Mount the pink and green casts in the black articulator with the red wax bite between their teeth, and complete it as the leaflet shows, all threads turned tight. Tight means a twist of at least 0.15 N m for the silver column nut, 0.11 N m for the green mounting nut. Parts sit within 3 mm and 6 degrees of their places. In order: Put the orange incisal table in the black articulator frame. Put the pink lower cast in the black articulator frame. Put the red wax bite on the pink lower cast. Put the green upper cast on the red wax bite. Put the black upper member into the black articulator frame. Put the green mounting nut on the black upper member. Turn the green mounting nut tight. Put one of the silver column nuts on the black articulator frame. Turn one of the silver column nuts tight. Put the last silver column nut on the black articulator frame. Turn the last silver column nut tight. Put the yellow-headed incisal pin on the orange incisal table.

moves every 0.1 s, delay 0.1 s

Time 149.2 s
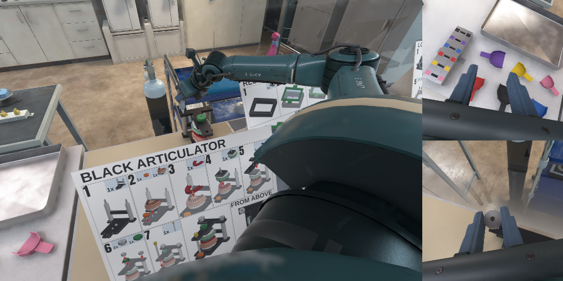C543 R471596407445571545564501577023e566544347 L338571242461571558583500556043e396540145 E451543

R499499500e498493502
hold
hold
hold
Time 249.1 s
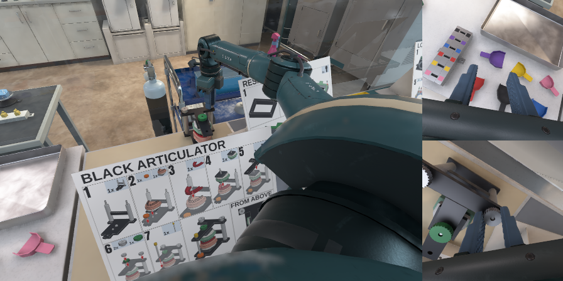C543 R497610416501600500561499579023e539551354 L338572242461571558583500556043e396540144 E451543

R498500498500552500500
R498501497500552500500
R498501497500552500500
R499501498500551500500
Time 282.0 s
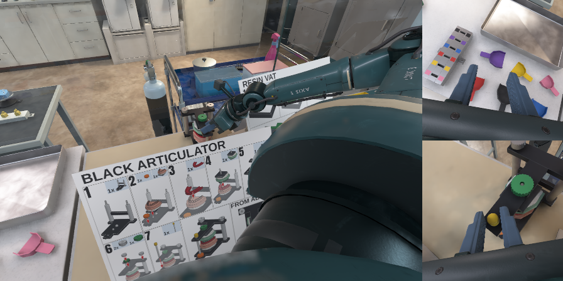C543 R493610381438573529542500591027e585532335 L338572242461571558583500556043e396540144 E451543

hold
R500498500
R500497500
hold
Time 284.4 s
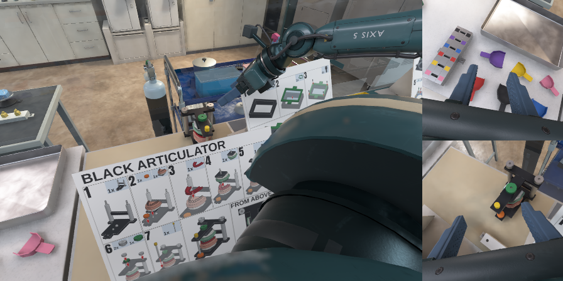C543 R509574374438573528542501591080e598514311 L338572242461571558583500556043e396540144 E451543

hold
hold
hold
hold
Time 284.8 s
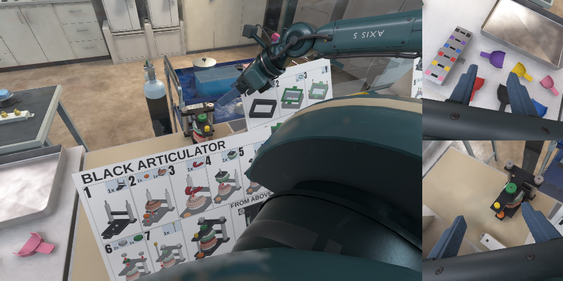C543 R509574374438573528542501591080e598514311 L338572242461571558583500556043e396540145 E451543

hold
hold
hold
hold
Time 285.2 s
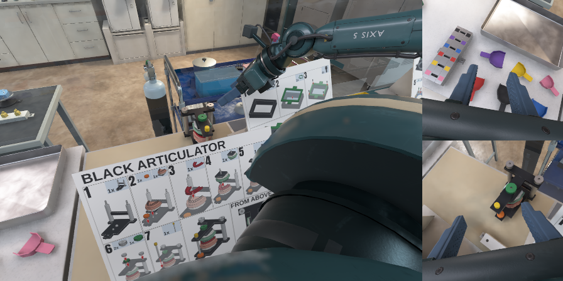C543 R509574374438573528542501591080e598514311 L338572242461571558583500556043e396540144 E451543

done
